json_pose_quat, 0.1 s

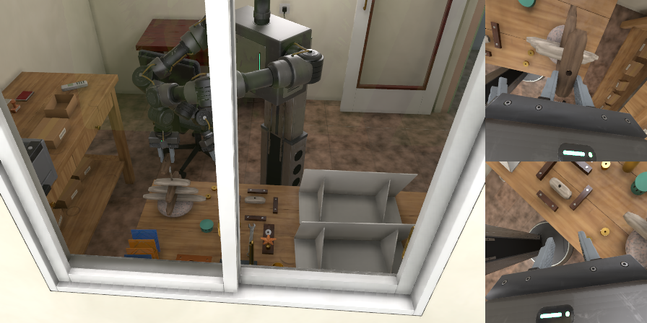R 287 8 140, -7 52 -85, 99 13 0, 46. L 525 -44 247, 1 1 -100, 70 -71 0, 31. Base. Camera 1187 1139 1323, -52 -57 -64, -74 68 -1
{"right": {"position": [0.287, 0.008, 0.140], "rotation": [0.206, -0.632, -0.724, -0.182], "gripper": 0.046}, "left": {"position": [0.525, -0.044, 0.247], "rotation": [0.002, -0.925, -0.380, -0.008], "gripper": 0.031}, "base": [0.000, 0.000, 0.000]}

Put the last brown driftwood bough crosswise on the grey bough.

{"right": {"position": [0.287, 0.009, 0.140]}, "left": {"position": [0.522, -0.040, 0.246], "gripper": 0.000}}
